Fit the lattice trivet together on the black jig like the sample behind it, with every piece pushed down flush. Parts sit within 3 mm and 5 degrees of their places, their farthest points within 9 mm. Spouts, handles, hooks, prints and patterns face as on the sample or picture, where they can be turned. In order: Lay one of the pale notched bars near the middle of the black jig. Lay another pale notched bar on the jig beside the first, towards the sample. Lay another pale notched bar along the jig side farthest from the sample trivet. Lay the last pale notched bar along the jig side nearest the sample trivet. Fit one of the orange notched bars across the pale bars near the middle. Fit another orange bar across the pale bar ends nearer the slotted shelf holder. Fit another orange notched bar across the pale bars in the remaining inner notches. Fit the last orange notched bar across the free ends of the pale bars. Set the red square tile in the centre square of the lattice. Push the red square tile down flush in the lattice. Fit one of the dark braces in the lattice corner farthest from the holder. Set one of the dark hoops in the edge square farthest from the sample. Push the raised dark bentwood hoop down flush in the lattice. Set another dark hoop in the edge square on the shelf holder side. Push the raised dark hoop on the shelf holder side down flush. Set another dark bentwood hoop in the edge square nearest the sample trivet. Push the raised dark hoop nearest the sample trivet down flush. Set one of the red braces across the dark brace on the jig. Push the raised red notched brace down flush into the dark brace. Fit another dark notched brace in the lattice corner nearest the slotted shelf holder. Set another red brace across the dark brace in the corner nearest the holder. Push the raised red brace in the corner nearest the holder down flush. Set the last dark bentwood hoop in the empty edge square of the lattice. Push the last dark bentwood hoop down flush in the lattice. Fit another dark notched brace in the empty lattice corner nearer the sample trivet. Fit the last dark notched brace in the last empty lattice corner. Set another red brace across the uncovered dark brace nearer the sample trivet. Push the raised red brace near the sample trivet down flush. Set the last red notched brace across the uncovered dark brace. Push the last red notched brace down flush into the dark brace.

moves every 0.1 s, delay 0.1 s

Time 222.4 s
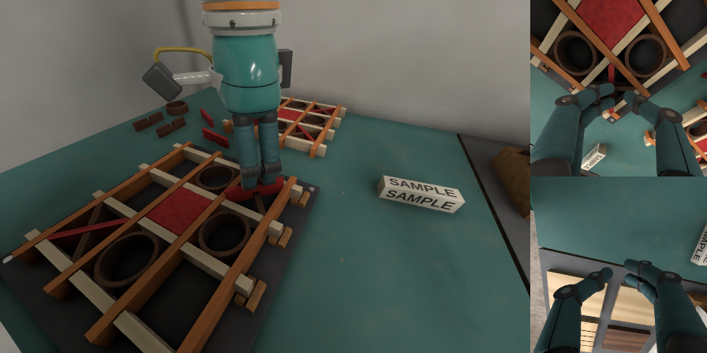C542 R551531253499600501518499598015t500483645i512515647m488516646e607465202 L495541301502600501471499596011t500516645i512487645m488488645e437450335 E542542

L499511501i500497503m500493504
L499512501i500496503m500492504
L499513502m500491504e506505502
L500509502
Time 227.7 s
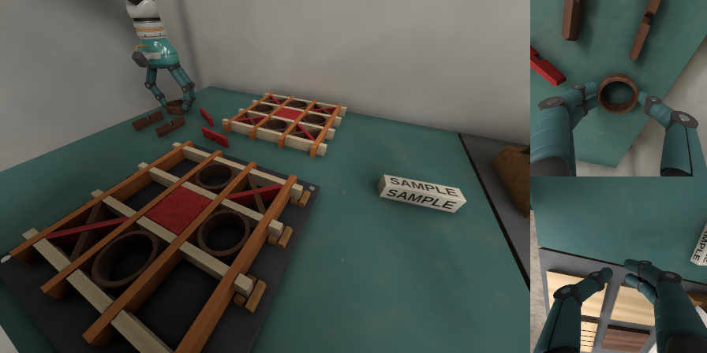C542 R551531253500600501518499598015t500483645i512515647m488516646e607464202 L434549384501600502401501517050t500534645i512466646m488466647e405452327 E542542

Lt500464486i500529492m500530491
Lt500465486
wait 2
L500493500
L500486500
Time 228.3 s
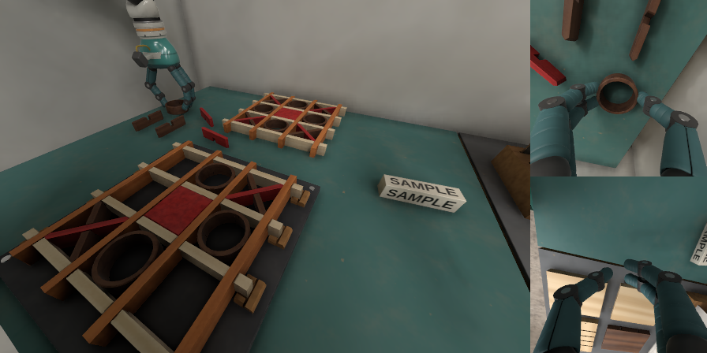C542 R551531253500600501518499598015t500483645i512515647m488516646e607464202 L434548384501600502401501517050t500533645i512466646m488466647e404451326 E542542

L500478500
L500475500
L500477501
L501483500
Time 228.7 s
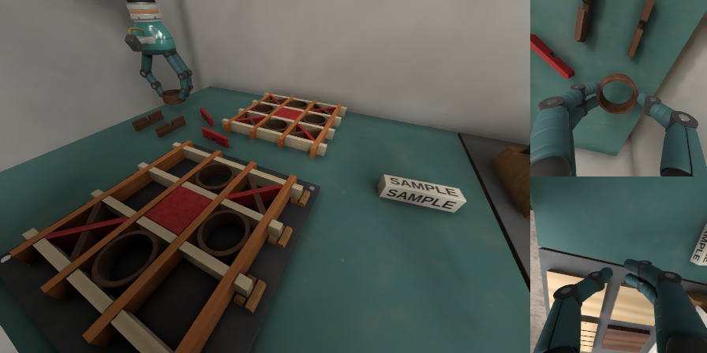C542 R551531253500600501518499598015t500483645i512515647m488516646e607464202 L434539384502600502401501517050t500533645i512466646m488466647e402448324 E542542

L500492500
L500498500
L500500500
hold
B499500500
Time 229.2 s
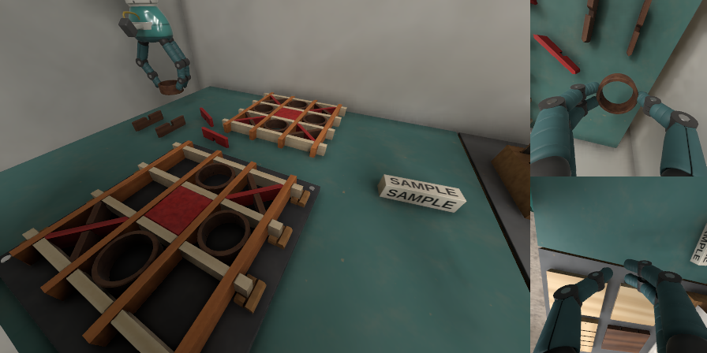C542 R551531253499600501518499598015t500483645i512515647m488516646e607464202 L434536384501600502401501517050t500533645i512466646m488466647e401447324 E542542

B492500495
B479500485
B465499475
B453499467
